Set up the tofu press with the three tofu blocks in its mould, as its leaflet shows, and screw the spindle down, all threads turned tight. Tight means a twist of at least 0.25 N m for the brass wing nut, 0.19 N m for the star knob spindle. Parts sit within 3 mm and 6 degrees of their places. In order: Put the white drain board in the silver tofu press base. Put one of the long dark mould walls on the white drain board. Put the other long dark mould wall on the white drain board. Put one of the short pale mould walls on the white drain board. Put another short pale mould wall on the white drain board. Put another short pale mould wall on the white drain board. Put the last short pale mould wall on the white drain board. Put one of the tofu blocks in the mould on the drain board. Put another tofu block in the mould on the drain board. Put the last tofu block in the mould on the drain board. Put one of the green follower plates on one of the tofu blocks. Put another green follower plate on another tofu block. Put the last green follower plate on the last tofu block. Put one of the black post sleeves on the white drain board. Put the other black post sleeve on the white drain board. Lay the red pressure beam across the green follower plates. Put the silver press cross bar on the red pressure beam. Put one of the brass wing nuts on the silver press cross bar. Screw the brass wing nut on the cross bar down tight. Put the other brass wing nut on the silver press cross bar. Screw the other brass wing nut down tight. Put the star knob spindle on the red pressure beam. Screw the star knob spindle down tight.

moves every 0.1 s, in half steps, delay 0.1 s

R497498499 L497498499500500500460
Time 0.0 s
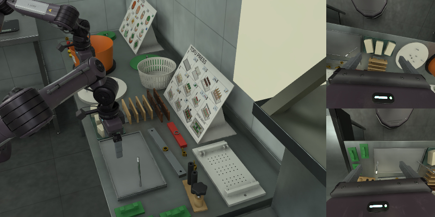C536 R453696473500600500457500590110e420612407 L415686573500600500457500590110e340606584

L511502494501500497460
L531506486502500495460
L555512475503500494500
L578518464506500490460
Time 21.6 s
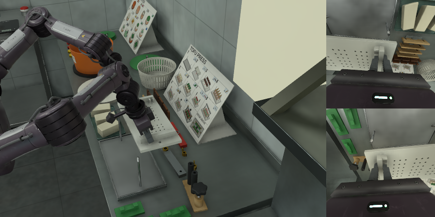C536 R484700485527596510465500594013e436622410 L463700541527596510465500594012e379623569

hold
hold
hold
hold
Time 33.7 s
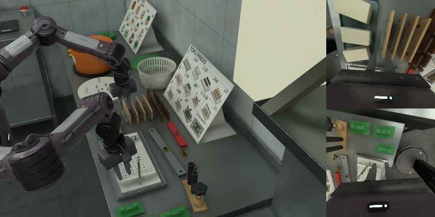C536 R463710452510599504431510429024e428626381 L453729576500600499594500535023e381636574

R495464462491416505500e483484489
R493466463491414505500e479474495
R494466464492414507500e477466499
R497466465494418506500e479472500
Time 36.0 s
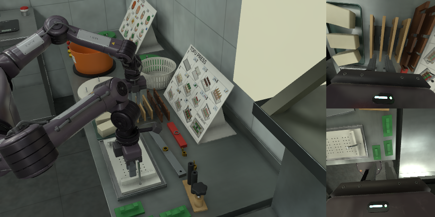C536 R475697446500600500535501406024e432619385 L466729585500600500594500533023e394636583

B543510500
B543510500
B542510500
B539509500
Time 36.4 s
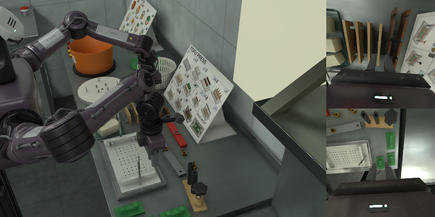C536 R491697457500600500535500406024e448619396 L482729596500600500594500533023e410636594

B533507500
B526506500
B518504500
B510502499
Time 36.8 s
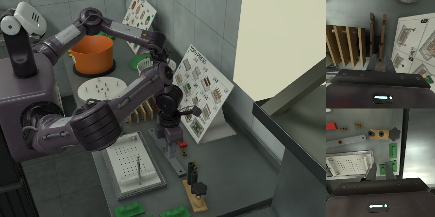C536 R502697464499600500535500406024e459619403 L493729603500600500594501533023e420635601

hold
hold
hold
hold
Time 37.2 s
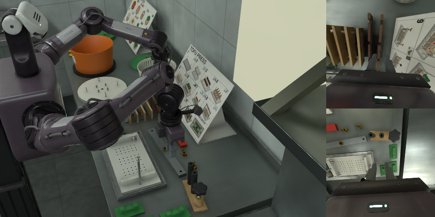C536 R501696464500600501535501406024e459619403 L493729603500600500594500533023e421635601

hold
hold
hold
hold
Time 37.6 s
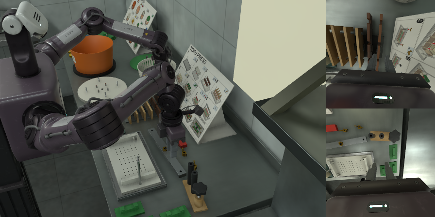C536 R502697464499600500535500406024e459619403 L494729603500600500594501533023e421636601

L489508497
L486518496
L490520499e502524508
L496516500e506528506
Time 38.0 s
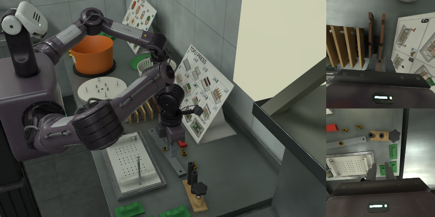C536 R502697464500600500535501406024e459619403 L492732603500600500594500533023e420638603

L496510500e506514499
hold
hold
hold
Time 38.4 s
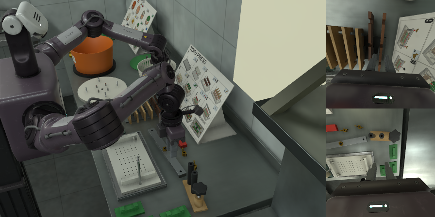C536 R502697464500600500535500406024e459619403 L492734603500600500594500533023e420639603

hold
hold
L498504501
L497512499
L496518497
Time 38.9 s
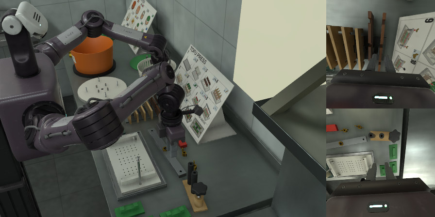C536 R502697464500600500535501406024e459619403 L492735603500600500594500533023e421640603

L496522497
L497526499
L498524501
L498518501
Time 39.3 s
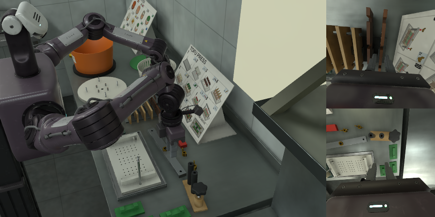C536 R502697464500600500535500406024e459619403 L492741603500600500594500533023e422643604

L497510499
L497504499
hold
hold
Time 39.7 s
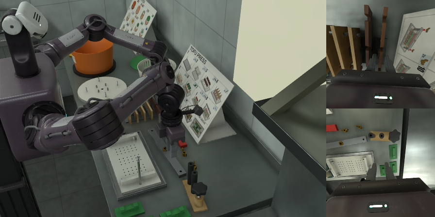C536 R502697464500600500535501406024e459619403 L492742603500600500594500533023e422644603

L497498499500500500476
hold
hold
hold
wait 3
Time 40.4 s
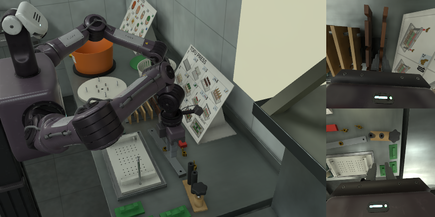C536 R502697464500600500535501406024e459619403 L492742603500600500594500533007e422644603

hold
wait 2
L496482500
L496462497
L500446491
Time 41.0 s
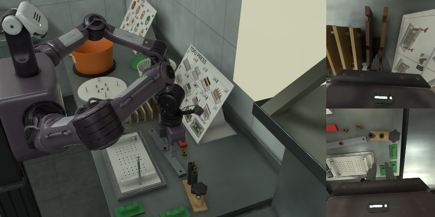C536 R502697464500600500535500406024e459619403 L492738603500600500594500533007e421642604

L501440477
L506440451
L507448425
L501460406e517476473
